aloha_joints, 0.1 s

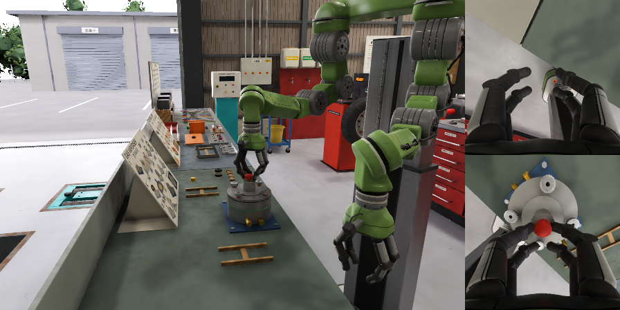R joints -9 -24 85 42 134 129 -160, 477 -134 158, 0 0 -100, 55 -84 0, 22, tips 19 -18 147, 18 20 147, -18 14 145, -18 -14 145. L joints 20 -3 62 36 140 118 -139, 514 355 100, -1 0 -100, 18 -98 0, 37, tips 19 27 146, 18 -26 147, -18 -26 147, -18 27 146. Torso joints 846. Base. Camera 1040 719 519, -48 -83 -28, -87 50 -1
[0.347, -0.055, 1.090, 0.631, 2.450, 2.055, -2.432, 0.30, 0.019, 0.027, 0.146, 0.018, -0.026, 0.147, -0.018, -0.026, 0.147, -0.018, 0.027, 0.146, -0.158, -0.426, 1.488, 0.730, 2.333, 2.247, -2.800, 0.18, 0.019, -0.018, 0.147, 0.018, 0.020, 0.147, -0.018, 0.014, 0.145, -0.018, -0.014, 0.145, 0.846, 0.000, 0.000, 0.000]

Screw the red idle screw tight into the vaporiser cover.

[0.347, -0.055, 1.090, 0.631, 2.450, 2.055, -2.432, 0.30, 0.019, 0.027, 0.146, 0.018, -0.027, 0.146, -0.018, -0.027, 0.146, -0.018, 0.027, 0.146, -0.175, -0.406, 1.426, 0.800, 2.300, 2.299, -2.407, 0.05, 0.019, 0.006, 0.135, 0.018, -0.016, 0.128, -0.018, -0.015, 0.129, -0.018, 0.015, 0.129, 0.846, 0.000, 0.000, 0.000]
